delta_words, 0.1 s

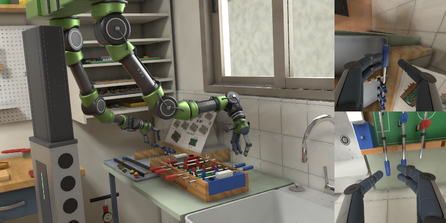R 309 431 1656, 0 100 0, -45 0 89, 30, tips 0 -24 145, 12 23 146, -12 23 146. L -108 503 2341, 49 83 27, 73 -55 41, 33, tips 0 26 146, 12 -25 147, -12 -25 146. Base. Camera 589, -1 13 99, 100 7 0

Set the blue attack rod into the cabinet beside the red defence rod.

R right 0t500500500i500499500m500500500 L left 1 down 20 away 1 tipaway 0t500500500i500500500m500500501 B500500500
